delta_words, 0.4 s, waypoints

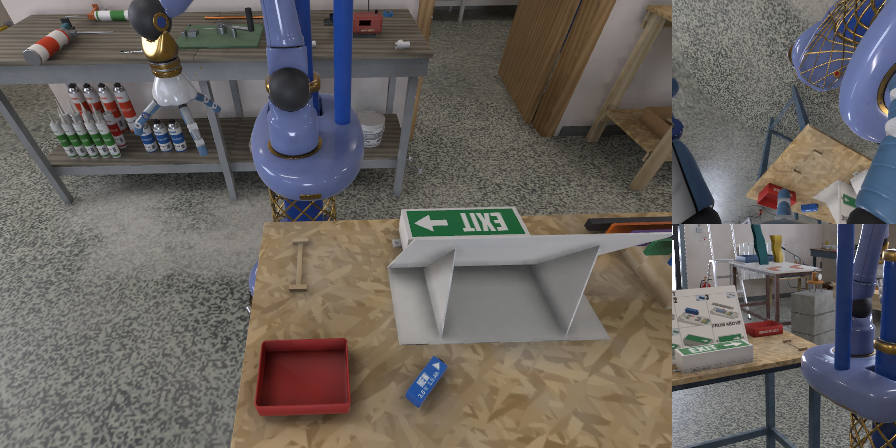R -351 472 770, 0 100 0, 100 0 7, 142, tips 0 -109 127, 95 55 129, -95 55 129. Base. Camera 691, 0 71 71, 100 1 0

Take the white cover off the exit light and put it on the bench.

R right 36 down 4 near 9 cw 5t500512510i487492509m513492509
